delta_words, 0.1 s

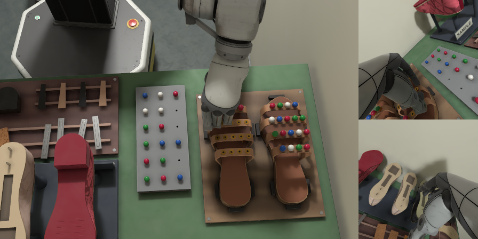R -406 538 268, 0 100 0, -9 0 -100, 104, tips 9 -10 133, 25 112 135, 7 113 135, -11 113 131. L 55 773 318, -1 100 -7, 21 7 98, 7, tips 17 -34 122, 18 -68 124, 7 -47 79, -11 -43 70. Base. Camera 839, -1 93 37, 100 2 0

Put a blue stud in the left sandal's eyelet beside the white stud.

R right 0 L left 36 down 16 near 25 tipaway 0 open 1t500500500i500501500m500500501r500500501 B500500500
